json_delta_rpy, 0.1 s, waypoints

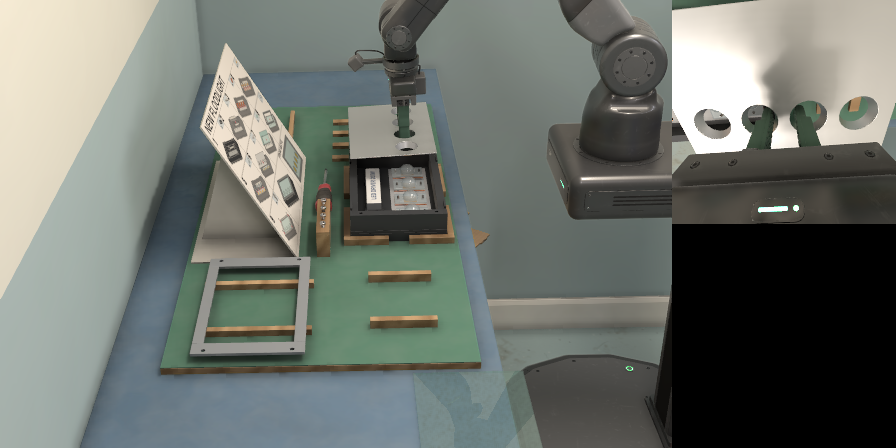R 459 -96 109, -4 -1 -100, 2 -100 1, 26. Base. Camera 556 1758 932, 2 -87 -49, -100 -1 -3

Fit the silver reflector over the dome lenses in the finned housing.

{"arm": {"position": {"x": -5.7, "y": 109.1, "z": -0.5}, "rotation": {"roll": 0.7, "pitch": -2.6, "yaw": 1.1}, "grip": 0.18}, "base": {"forward": -0.1, "left": -0.7, "turn_left": 0.0}}
